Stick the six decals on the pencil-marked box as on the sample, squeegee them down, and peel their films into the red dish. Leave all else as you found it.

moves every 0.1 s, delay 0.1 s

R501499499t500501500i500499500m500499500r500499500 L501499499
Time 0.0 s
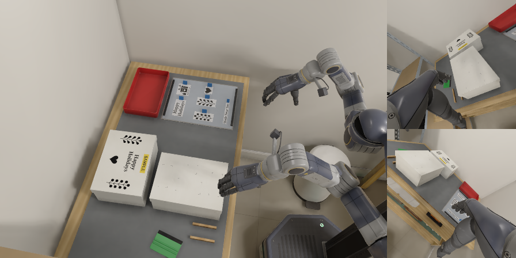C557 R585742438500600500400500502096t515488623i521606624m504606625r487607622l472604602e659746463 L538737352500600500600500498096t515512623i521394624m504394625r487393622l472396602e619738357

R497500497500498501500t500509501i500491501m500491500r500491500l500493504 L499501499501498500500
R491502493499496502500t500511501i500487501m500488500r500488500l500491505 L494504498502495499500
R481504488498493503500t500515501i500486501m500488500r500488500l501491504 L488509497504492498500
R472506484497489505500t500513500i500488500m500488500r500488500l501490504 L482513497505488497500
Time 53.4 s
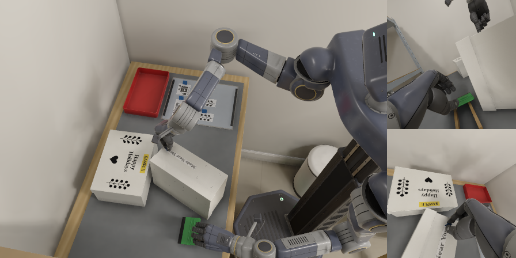C557 R477749394509598480431521570000t515537625i517552626m506545564r490542557l478541552e527686455 L508781330452580537582556486020t515471625i521436626m504435625r488435622l472433609e629764318

Rt500492500i498511500m500499504r500499504l500500502
Rt500495500i498514500m500500506l500499503
Rt500498500i498513498m500500506
Ri499509498m500500502r500500502l501497504
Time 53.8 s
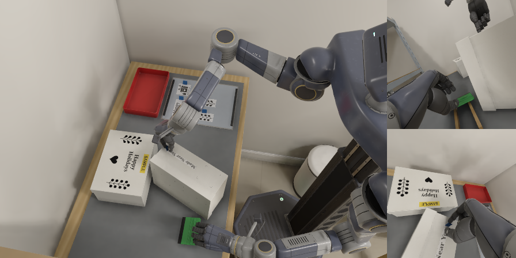C557 R477749394509598480431521570006t515531625i516560625m506544569r490541561l478541554e527686455 L508781330452580537582556486020t515471625i521436626m504435625r488435622l472433609e629764318

Rm500500502r500500502l501498503
Rm500500502r500500502l501499503
Ri500501501r500500502
Ri500500501m500500502r500500502l500500502
R501499500i500498501m500500502r500500502
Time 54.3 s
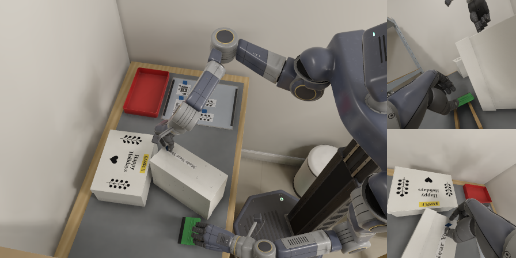C557 R477749394509598480431520570008t515532625i515566624m507544572r490541564l479539559e527686455 L508781330452580537582556486020t515471625i521436626m504435625r488435622l472433609e629764318

R501499500i500498501
R501497500i500497501r500499501
R501491502i500497501m500500501r500499501
R500485506t500498500i500499500e503490504
R501486516e507491511
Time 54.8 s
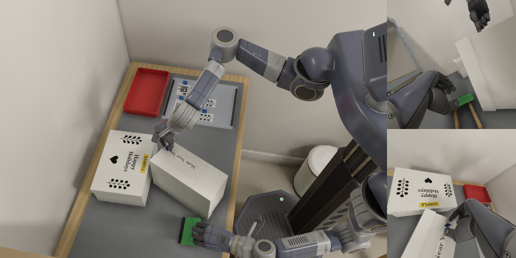C557 R477747395509598480431521570007t515532625i515563626m507544574r490540566l478538559e527684456 L508781330452580537582556486020t515471625i521436626m504435625r488435622l472433609e629764318

R502492528500501500500t500499500e512495519
R504503539500505501500e517501526
R505512547500510502500e521506530
R507517550500513502500e523508530
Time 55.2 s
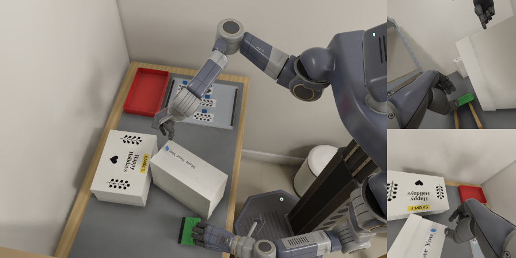C557 R478746409507598479435520573008t515530625i515563625m507544574r490540566l478538559e535684467 L508782330452580537582556486020t515471625i521436626m504435625r488435622l472433609e629765318

R508519549500514502500e522508525
R508519548500514502500e524509525 L501500500
R508519548500515502500e524511523
R508519548500515502500e524509520 Le499500500
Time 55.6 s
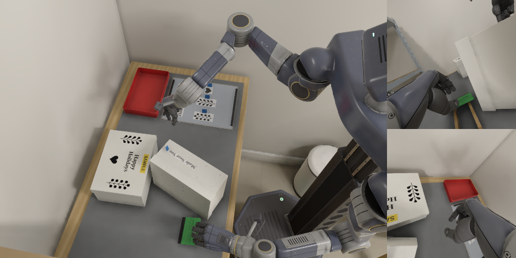C557 R480754431499598478452519585008t515530625i515563625m507544574r490540566l478538559e546688479 L508781330452580537582556486020t515471625i521436626m504435625r488435622l472433609e629764318

R508520548500514502500e524509518
R508519548501514503500e524509517
R508518548500515503500e522510513
R509519548500515502500e522510512
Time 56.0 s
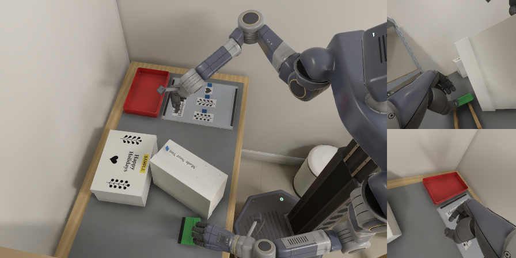C557 R484763452491597479471517594008t515530625i515563625m507544574r490540566l478538559e557692486 L508782330452580537582556486020t515471625i521436626m504435625r488435622l472433609e629765318

R509519548500514502500e519510509
R508519548500514502500e519512508
R508519548500515502500e516513506
R508519547501515503500e515512505
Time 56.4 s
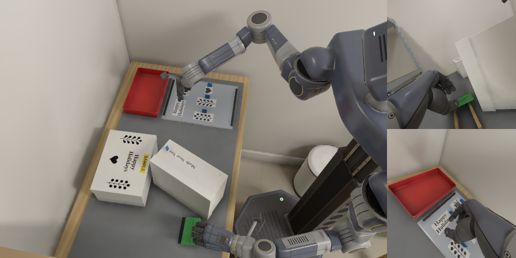C557 R486771471485597481489518598008t515530625i515563625m507544574r490540566l478538559e564696489 L508781330452580537582556486020t515471625i521436626m504435625r488435622l472433609e629764318

R508519547501514503500e511511503
R508518547500514502500e510511502
R508518547500515502500e509513501
R508518545500514502500e506512500
